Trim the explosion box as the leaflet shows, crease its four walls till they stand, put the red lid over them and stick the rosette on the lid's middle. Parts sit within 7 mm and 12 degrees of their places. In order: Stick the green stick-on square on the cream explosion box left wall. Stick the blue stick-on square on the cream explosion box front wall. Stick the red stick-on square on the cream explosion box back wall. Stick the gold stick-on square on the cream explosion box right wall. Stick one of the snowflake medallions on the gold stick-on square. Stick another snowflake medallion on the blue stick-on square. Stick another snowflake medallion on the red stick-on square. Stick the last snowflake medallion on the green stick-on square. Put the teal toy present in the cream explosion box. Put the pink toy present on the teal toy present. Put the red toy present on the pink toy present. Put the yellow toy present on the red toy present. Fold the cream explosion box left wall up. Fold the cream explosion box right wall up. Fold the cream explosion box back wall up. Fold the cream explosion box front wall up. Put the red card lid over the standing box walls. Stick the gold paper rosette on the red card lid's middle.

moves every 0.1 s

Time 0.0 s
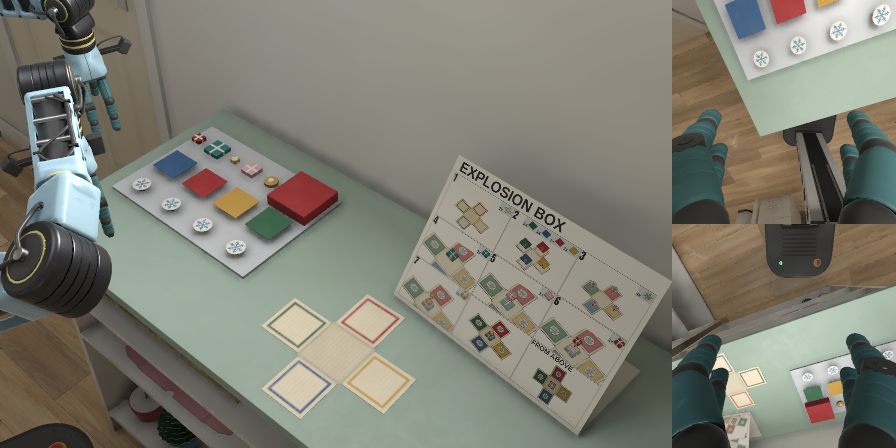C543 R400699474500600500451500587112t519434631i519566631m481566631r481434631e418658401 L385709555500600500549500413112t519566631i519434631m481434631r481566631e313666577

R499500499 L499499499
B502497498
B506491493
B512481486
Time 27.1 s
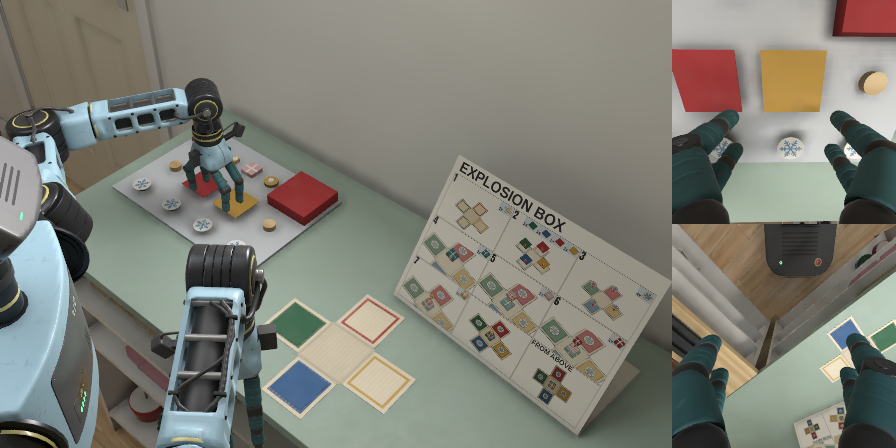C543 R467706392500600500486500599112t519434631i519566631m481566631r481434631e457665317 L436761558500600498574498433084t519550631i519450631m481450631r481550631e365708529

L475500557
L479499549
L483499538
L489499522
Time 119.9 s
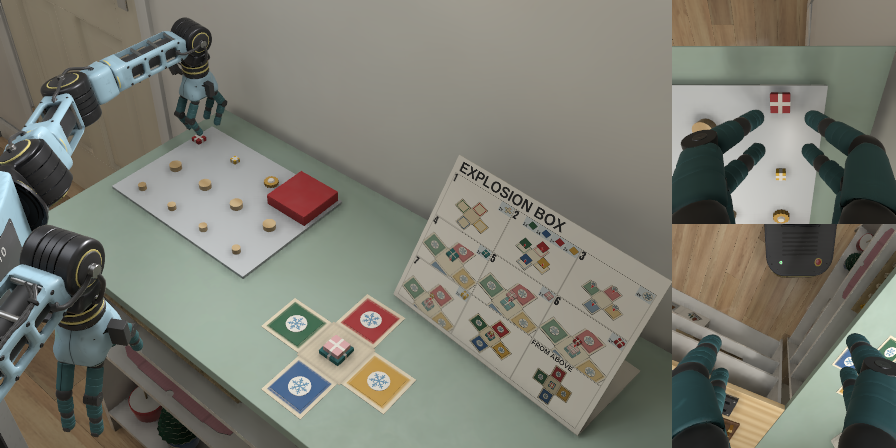C543 R423706398500600500520500598112t519434631i519566631m481566631r481434631e388664331 L423763619500600500567500574036t518527631i519474631m481473631r481526631e372709561

L497523495
L497524496
L498521497
L499517499
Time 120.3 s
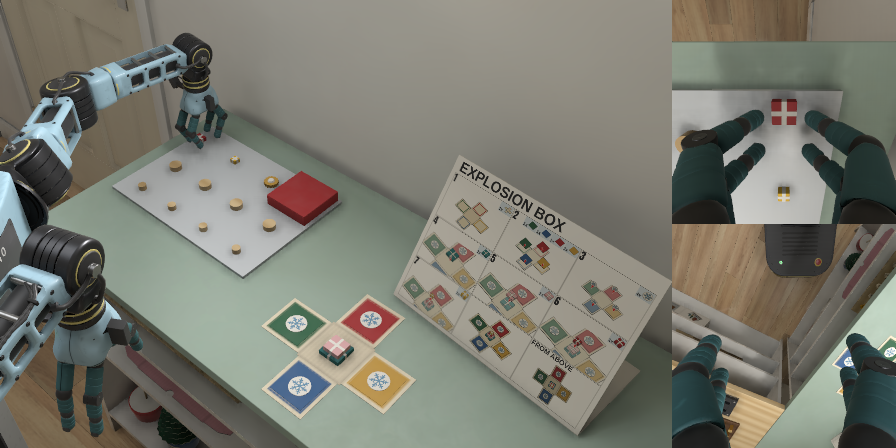C543 R423706398500600500520500598112t519434631i519566631m481566631r481434631e388665331 L422771618500600500567500574036t518527631i519474631m481473631r481526631e371710561

L499510499
hold
hold
Lt500495500i500505500m500505500r500495500
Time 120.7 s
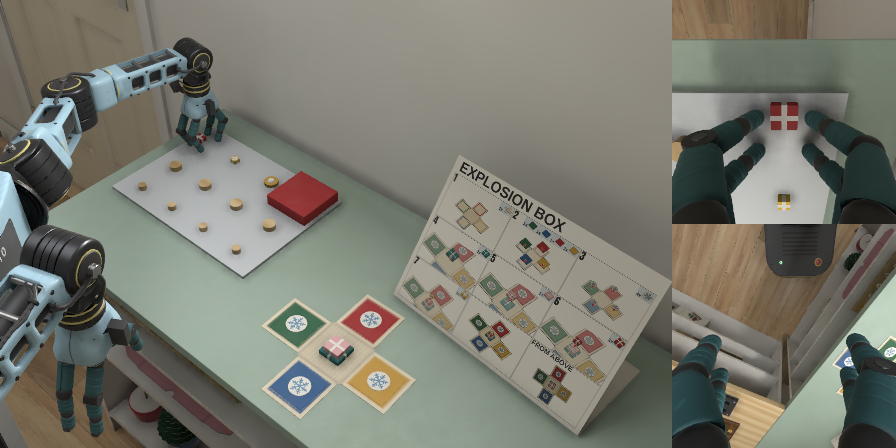C543 R423706398500600500520500598112t519434631i519566631m481566631r481434631e388665331 L422773617500600500567500574036t518527631i519474631m481473631r481526631e371711561

hold
Lt500495500i500505500
Lt500495500i500505500m500505500r500496500
Lt500495500i500505500m500505500r500496500
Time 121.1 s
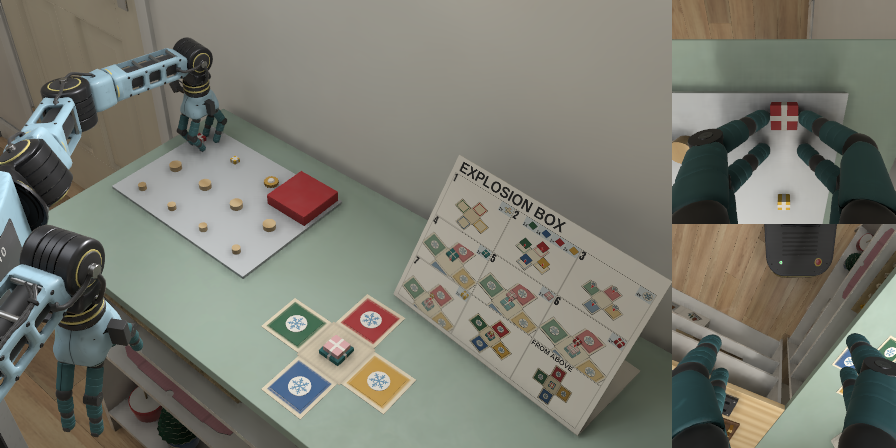C543 R423706398500600500520500598112t519434631i519566631m481566631r481434631e388665331 L422773618500600500567500574024t518520631i519480631m481479631r481521631e371711561

Lm500505500r500496500
Lt500497499i500505498m500504499r500496499
Lt500495498i500508497m500505498r500494498
hold
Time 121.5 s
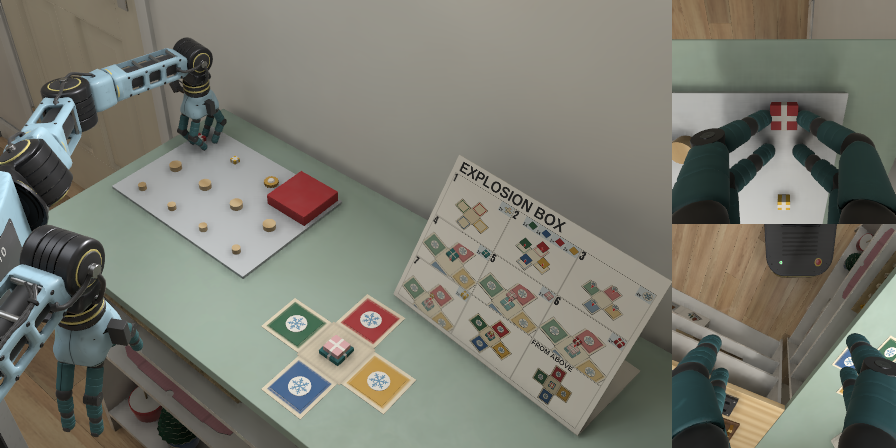C543 R423706398500600500520500598112t519434631i519566631m481566631r481434631e388665331 L422773618500600500567500574021t518519631i519481631m481484630r481516630e371711561

Lt500494498i500509497m500505498r500495498
Lr500497499
Li500509498
Lm500501500
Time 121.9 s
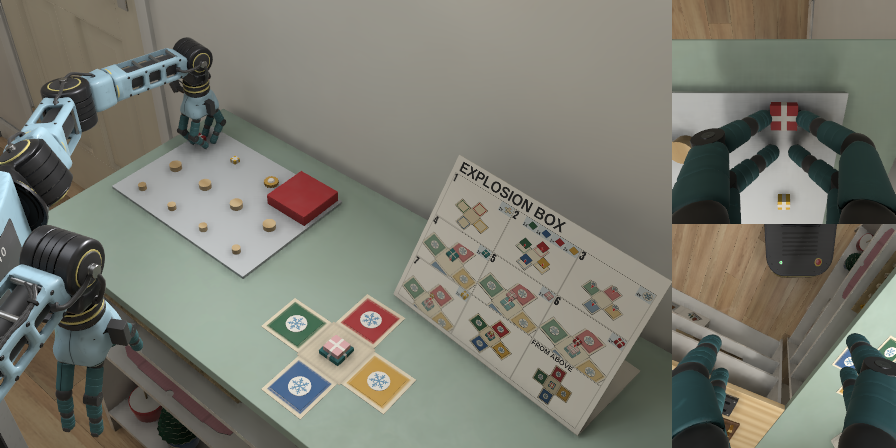C543 R423706397500600500520500598112t519434631i519566631m481566631r481434631e388665331 L422773617500600500567500574021t518518631i519481631m481488628r481512629e371711561

hold
hold
hold
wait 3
L499488499e500502500
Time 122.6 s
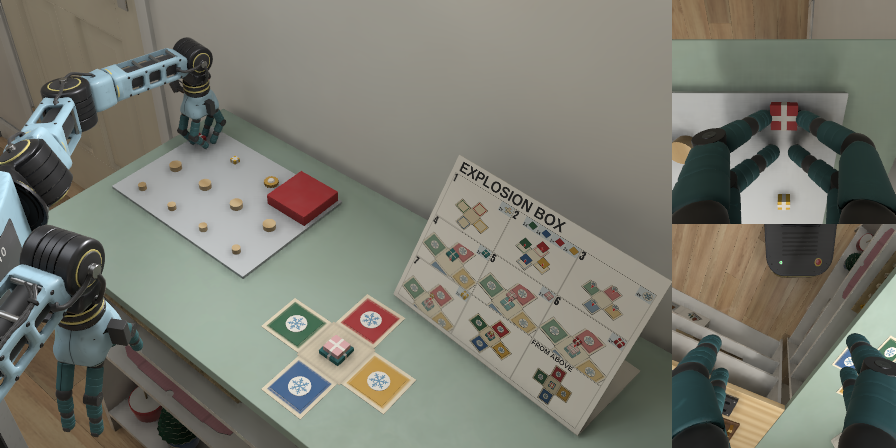C543 R423706398500600500520500598112t519434631i519566631m481566631r481434631e388665331 L422773618500600500567500574021t518518631i519481631m481488629r481512628e371711561

L500476497
L504464489
L510461478
L518471462
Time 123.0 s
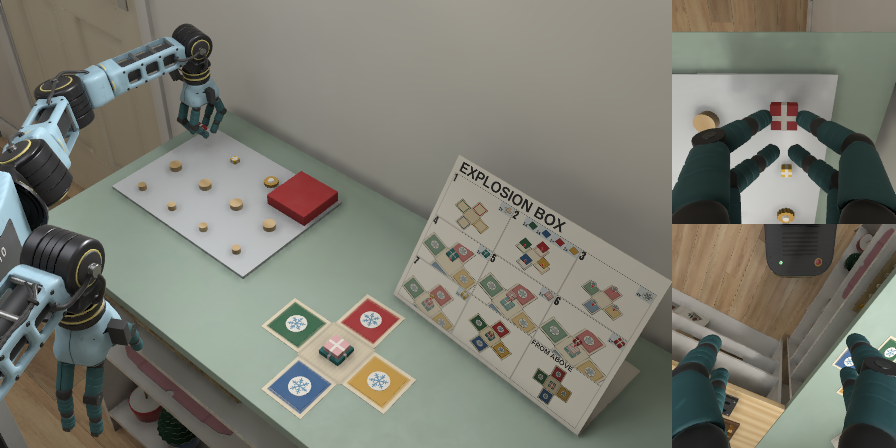C543 R423706398500600500520500598112t519434631i519566631m481566631r481434631e388665331 L424762613500600501567499574021t518518631i519481631m481488629r481512628e369710561

L525484449e491505498
L529495441e494507498
L531498439e499505499
L531499438e503503500
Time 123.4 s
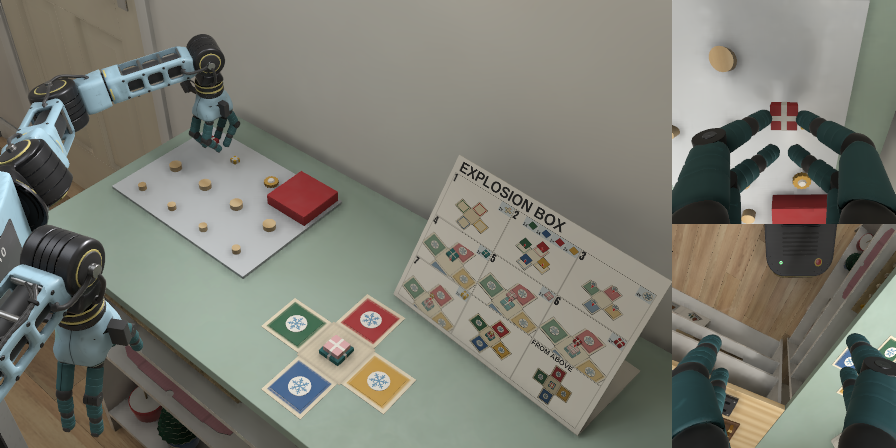C543 R423706398500600500520500598112t519434631i519566631m481566631r481434631e388665331 L435760594500600501567499574020t518518631i519481631m481488629r481512628e366712560

L530500438e507501501
L530500437e512498502
L531500437e517495503
L531499437e521494503
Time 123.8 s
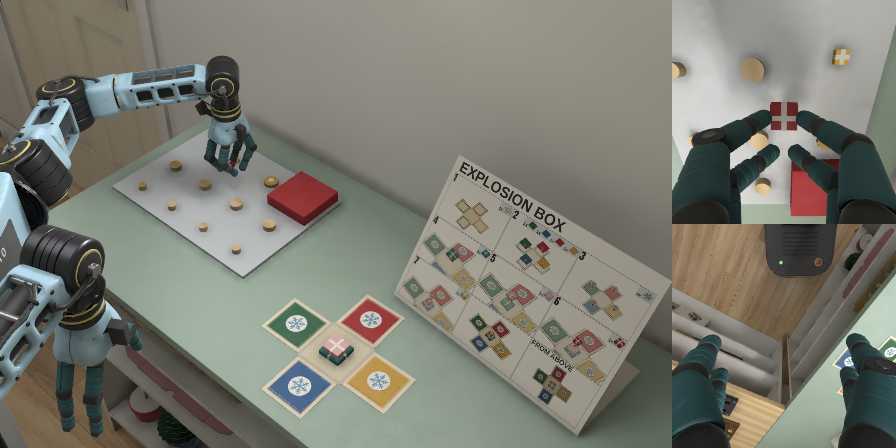C543 R423706398500600500520500598112t519434631i519566631m481566631r481434631e388665331 L445760573500600501567499574020t518518631i519481631m481488629r481512628e369711561

L531499437e525491503
L531499437e531490502
L531499437
L531499437
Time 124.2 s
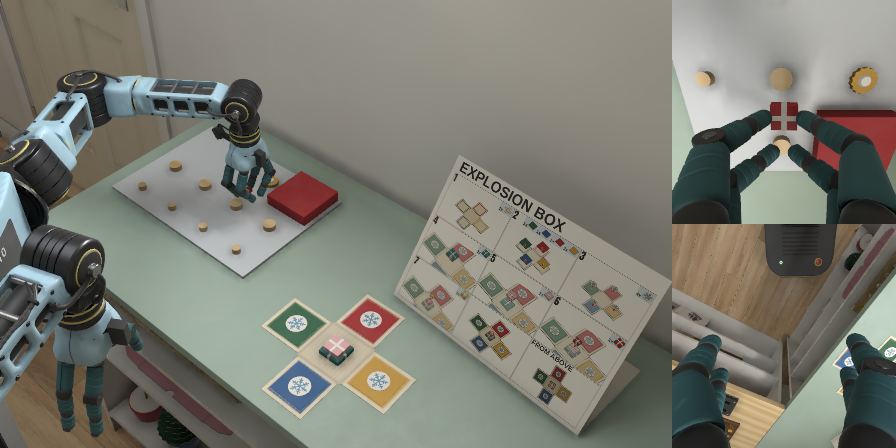C543 R423706398500600500520500598112t519434631i519566631m481566631r481434631e388664331 L456760552499600501567500574020t518518631i519481631m481488629r481512628e379708561

L530499438
L530499438
L530499437
L530500437
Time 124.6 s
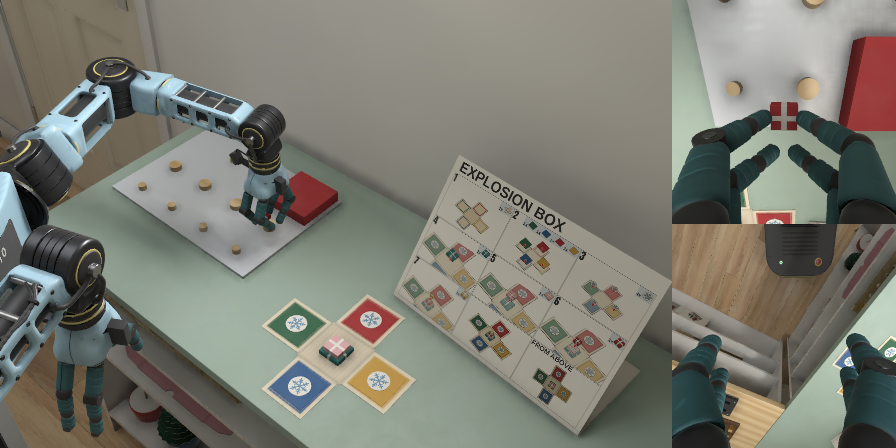C543 R423706398500600500520500598112t519434631i519566631m481566631r481434631e388664331 L467759531499600501567500574021t518518631i519481631m481488629r481512628e394700560

L530500437
L531500438
L531499437e552480469
L531499437499499499500e549481465
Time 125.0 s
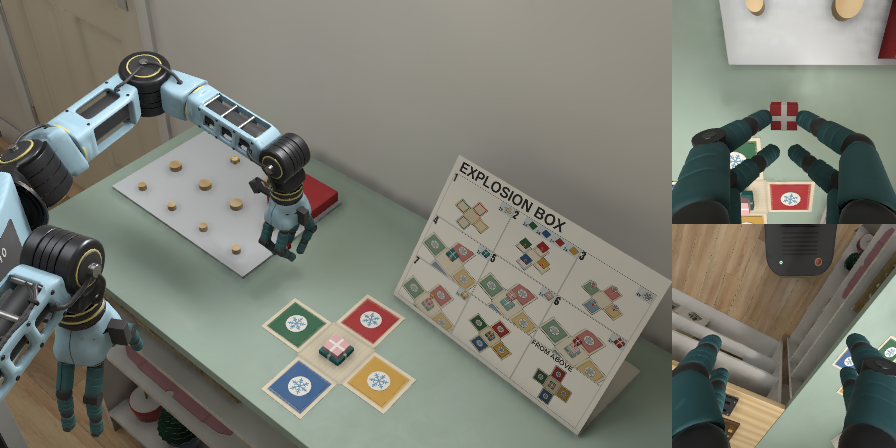C543 R423706398500600500520500598112t519434631i519566631m481566631r481434631e388664331 L478760509499600501567500574021t518518631i519481631m481488629r481512628e412693551

L530499437e548482459
L530499437e545489456
L530499437e543492451
L530500437
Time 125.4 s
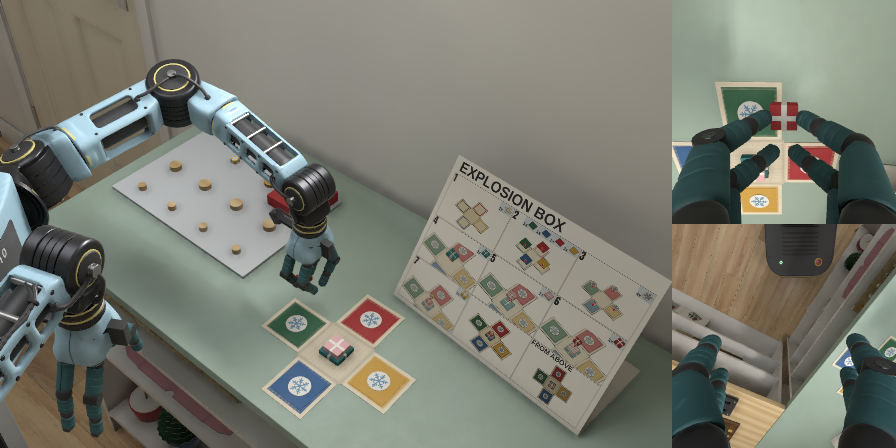C543 R423706397500600500520500598112t519434631i519566631m481566631r481434631e388664331 L488760488499600501566500575021t518518631i519481631m481488629r481512628e428688536

L530500438
L530500439
L529500441
L523503451
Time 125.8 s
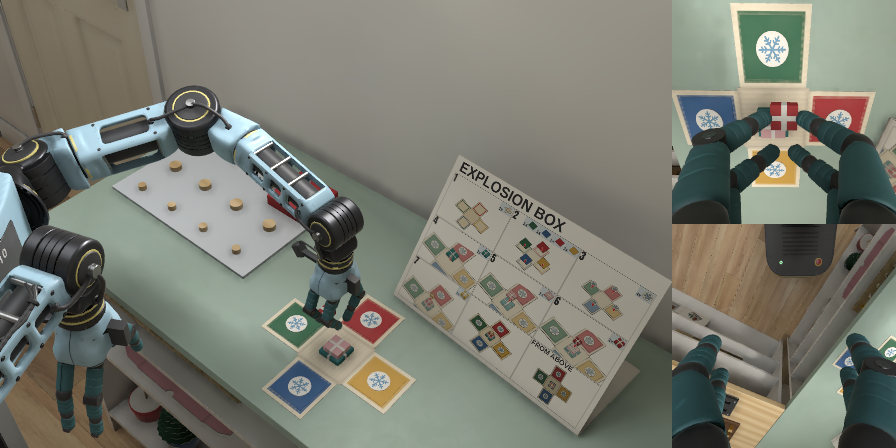C543 R423706397500600500520500598112t519434631i519566631m481566631r481434631e388664331 L499760468499600501566500575020t518518631i519481631m481488629r481512628e439689517

L516506464
L508506480
Lt500495499i500510496
hold
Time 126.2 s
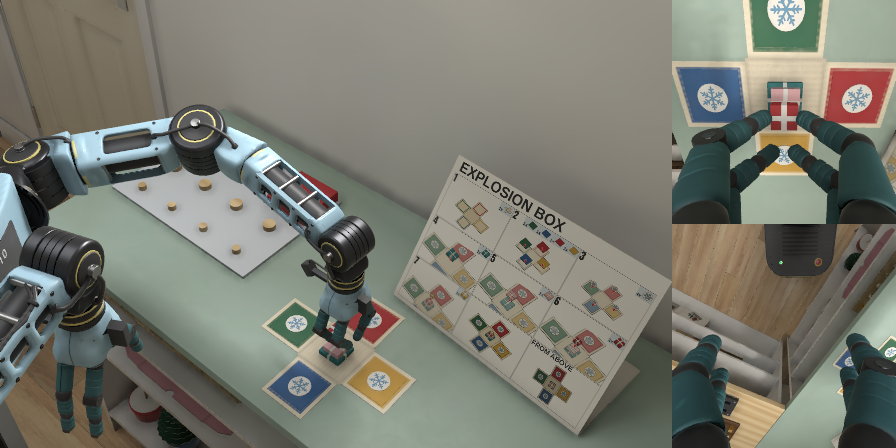C543 R423706397500600500520500598112t519434631i519566631m481566631r481434631e388664331 L502761461499600500566500575020t518519631i519482631m481488629r481512628e442691506

L499500500
hold
L499501500
L499508501
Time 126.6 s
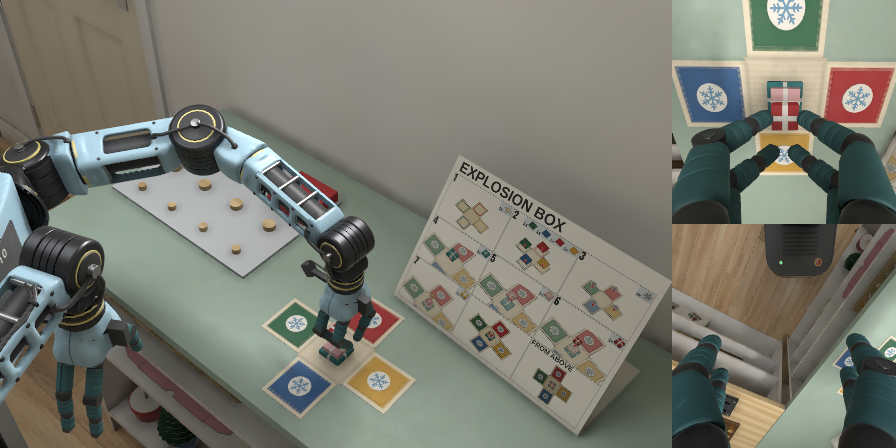C543 R423706397500600500520500598112t519434631i519566631m481566631r481434631e388664331 L502762461500600500566500575020t518519631i519482631m481488629r481512628e442691507

L499517501
L499521501
L499520501t500495499i500506498
L499513501t500498500i500502500
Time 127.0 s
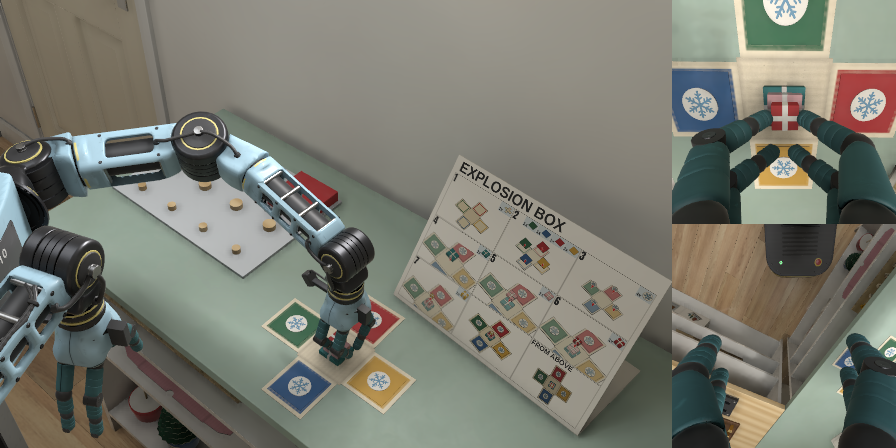C543 R423706397500600500520500598112t519434631i519566631m481566631r481434631e388664331 L502769461499600500566500575021t518519631i519482631m481488629r481512628e443694506

Lt500501500i500499500m500499500r500501500
Lt500503500i500497500m500497500r500503500
Lt500505499i500495499m500494500r500506500
Lt500506500i500494500m500491502r500509502
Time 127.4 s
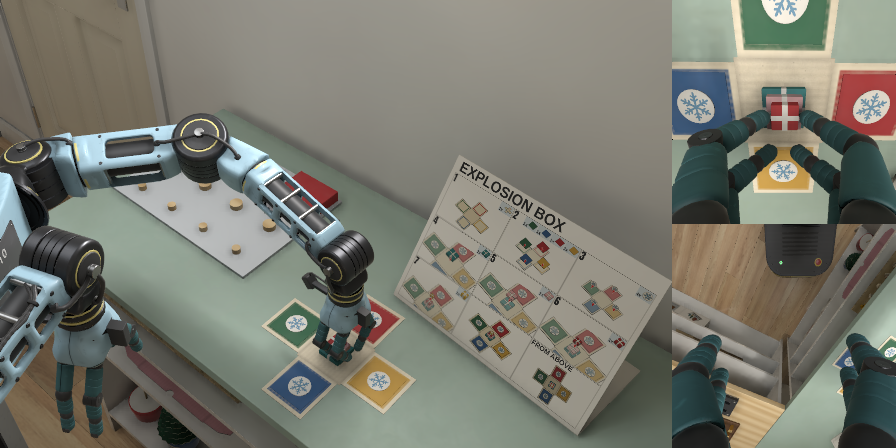C543 R423706397500600500520500598112t519434631i519566631m481566631r481434631e388664331 L502770461500600500566500575028t518523631i519478631m481485629r481515629e443695506

Lt500503500i500496500m500491502r500509502
Lt500501500m500493502r500507502
L498498500
L497492499m500497501r500503501
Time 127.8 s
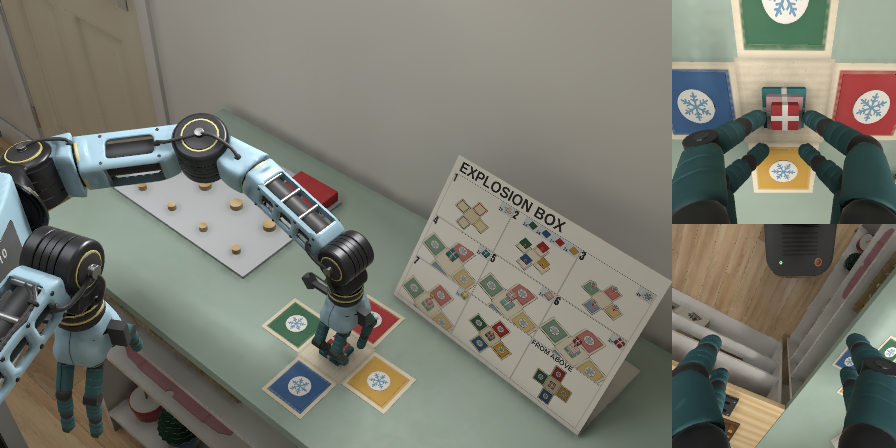C543 R423706397500600500520500598112t519434631i519566631m481566631r481434631e388664331 L502770461500600500566500575033t518525631i519476631m481477631r481523631e443695506

L496486497
L491487491
L487493486
L488502487
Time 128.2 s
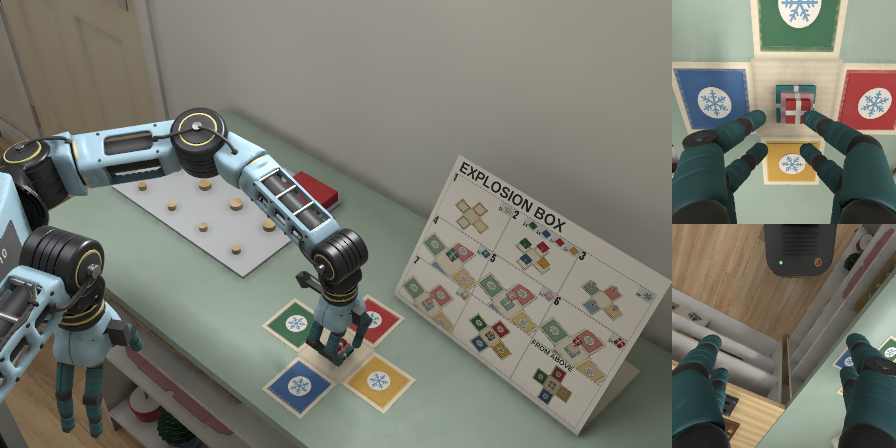C543 R423706397500600500520500598112t519434631i519566631m481566631r481434631e388664331 L500766459500600500566500575033t518525631i519476631m481476631r481524631e443693507

L492506492
L496506497
hold
hold
Lt500499500
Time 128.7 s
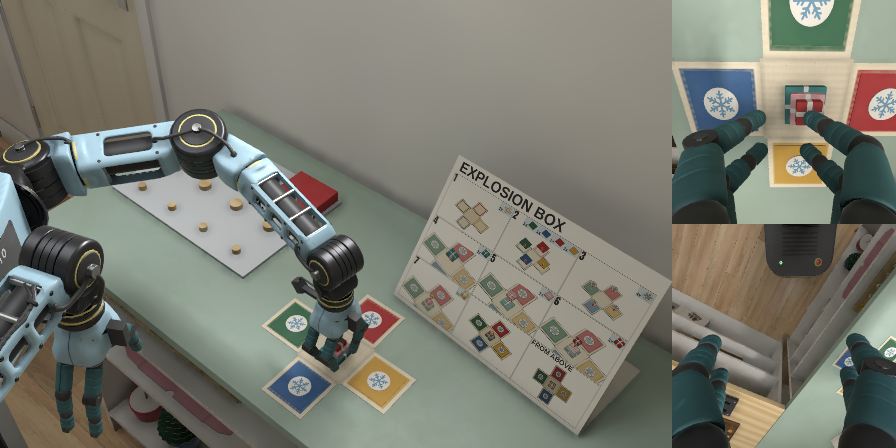C543 R423706397500600500520500598112t519434631i519566631m481566631r481434631e388664331 L498767457500600501566499575033t518525631i519476631m481476631r481524631e443693506

hold
L499502500499500500500
hold
Lt500499500
L498500500m500501500r500499500
L497489504t500496499i500505499m500506498r500494498
L494477511t500495499i500508498m500509498r500492498
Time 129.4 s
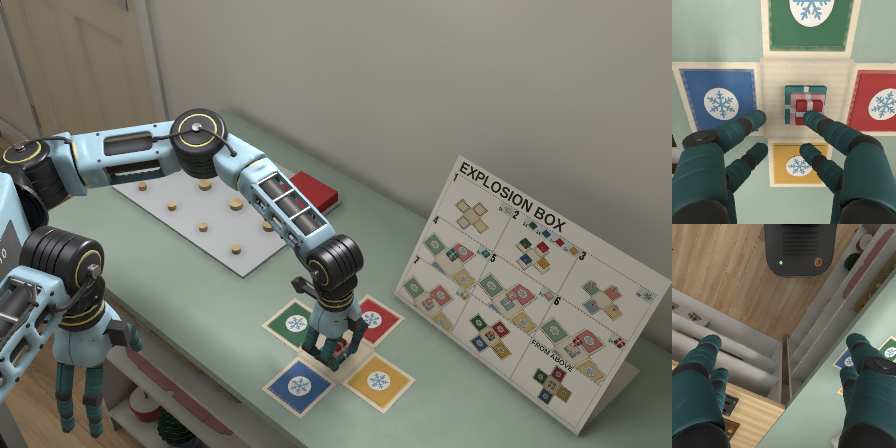C543 R423706397500600500520500598112t519434631i519566631m481566631r481434631e388665331 L498767457500600500566500575032t518524631i519476631m481477631r481523631e443693507

L488474528r500492498
L481479545t500497500i500506499m500506499r500494499
L476489559t500501501i500497501m500495501r500504501e477489553
L475495564i500495502r500506502
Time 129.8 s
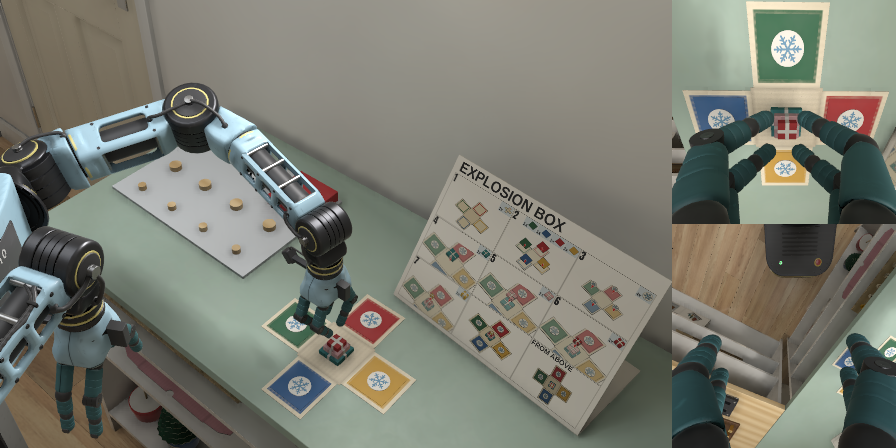C543 R423706397500600500520500598112t519434631i519566631m481566631r481434631e388664331 L493759469501600500566499575021t518520630i519483629m481484630r481516629e437688521

L474499566
L474500566m500497501
L473500566
L473500566
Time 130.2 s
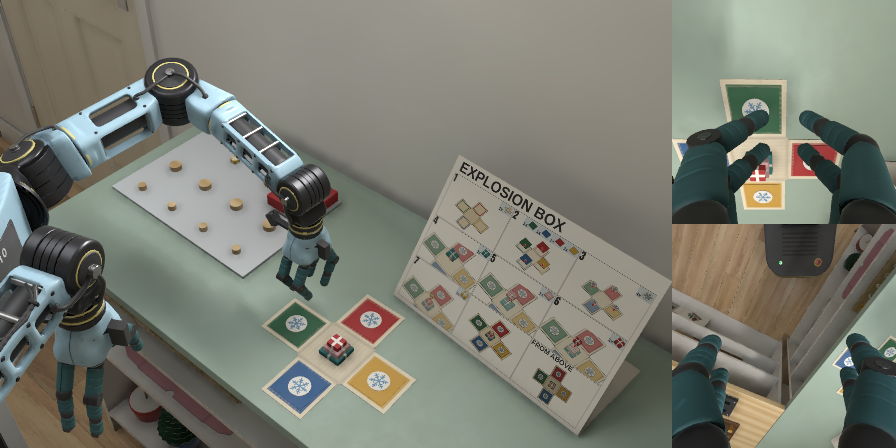C543 R423706397500600500520500598112t519434631i519566631m481566631r481434631e388664331 L485759492501600499566500575027t518522631i519478631m481478631r481522631e425688539

L473500566
L473500566
L474500565
L474500565
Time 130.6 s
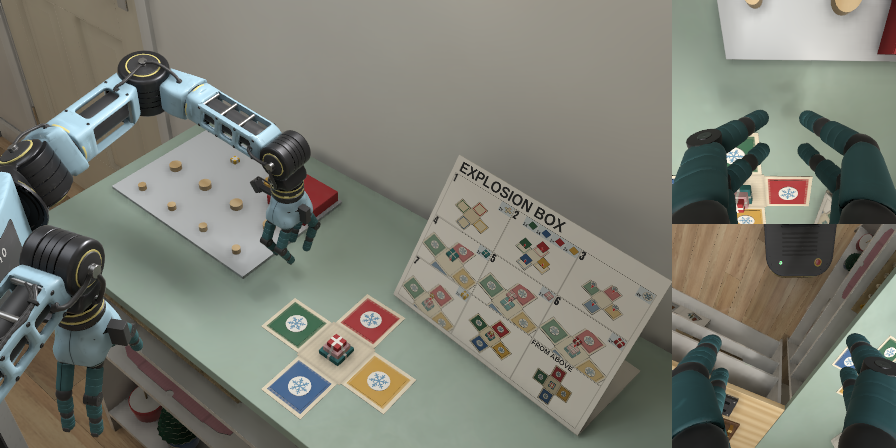C543 R423706398500600500520500598112t519434631i519566631m481566631r481434631e388664331 L477759515501600499566500575027t518522631i519478631m481478631r481522631e410693553

L474500565
L473500566
L473500566
L473500566
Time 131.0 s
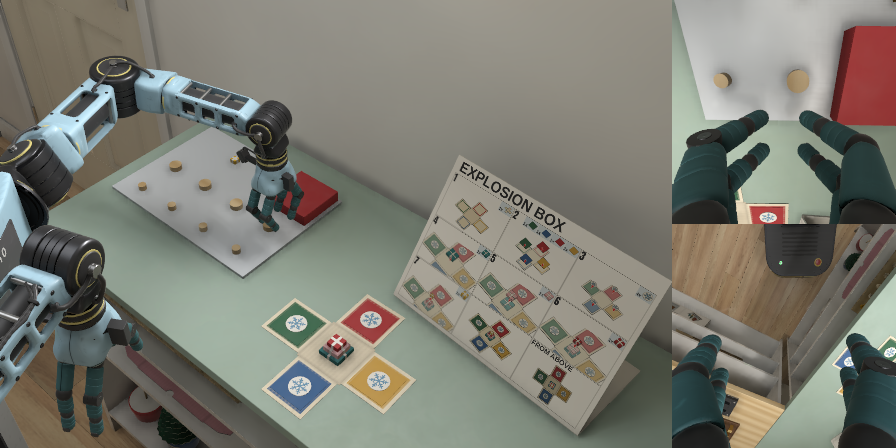C543 R423706398500600500520500598112t519434631i519566631m481566631r481434631e388664331 L468759537501600499566500575027t518522631i519478631m481478631r481522631e394700559

L473500566e466520505
L473500566e469517504
L473500565501501501500e475515502
L473500565e480510501
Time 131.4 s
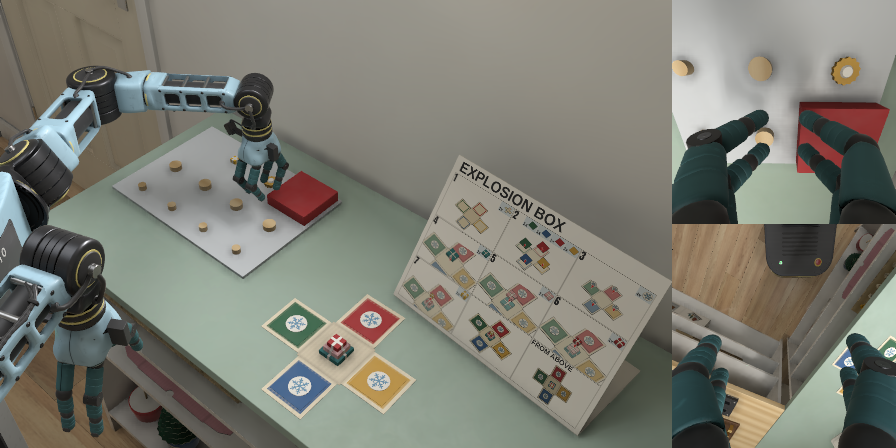C543 R423706398500600500520500598112t519434631i519566631m481566631r481434631e388665331 L460759560501600499567500575027t518522631i519478631m481478631r481522631e383706561

L473499565e485509500
L473499565
L473500565
L474501562
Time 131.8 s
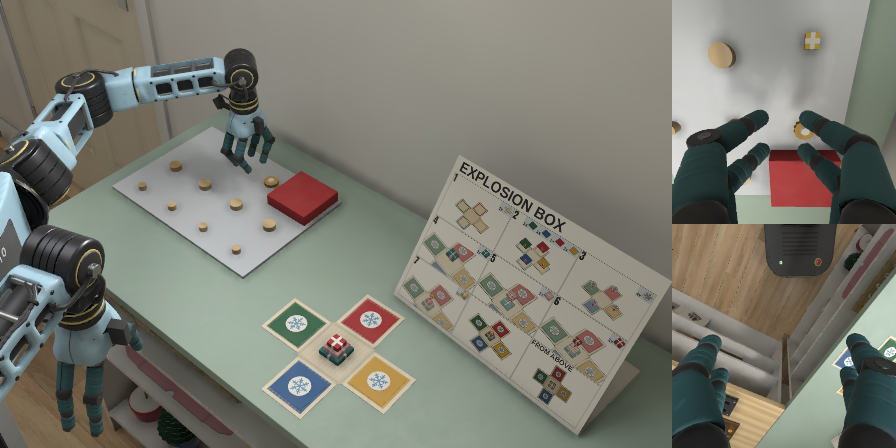C543 R423706398500600500520500598112t519434631i519566631m481566631r481434631e388664331 L452759583500600499567501574027t518522631i519478631m481478631r481522631e378708561

L479504551
L484507536
L490506520
hold
